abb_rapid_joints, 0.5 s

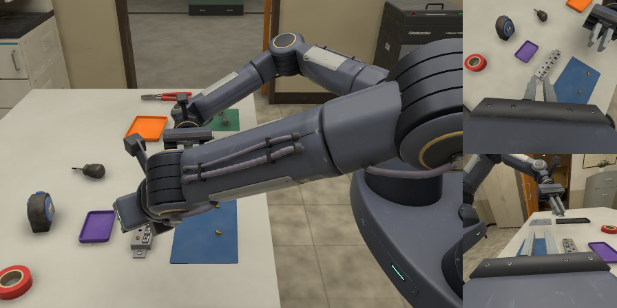R joints 60 70 54 75 17 76 64, 517 -230 110, 9 100 1, 100 -9 -1, 19. L joints -10 53 8 75 18 35 109, 612 -61 122, 24 -64 -73, -94 -35 1, 14. Torso joints 474. Camera 571 506 585, -17 -83 -53, -98 19 0
T_ROB_R: MoveAbsJ [60.5,69.6,53.6,75.5,17.0,76.4,64.3], vmax, fine, tool0;
T_ROB_R: g_MoveTo 19.1;
T_ROB_L: MoveAbsJ [-9.9,52.6,8.4,75.4,18.1,34.7,108.6], vmax, fine, tool0;
T_ROB_L: g_MoveTo 13.6;
Set_torso [474.5];

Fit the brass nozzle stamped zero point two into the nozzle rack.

Stop;
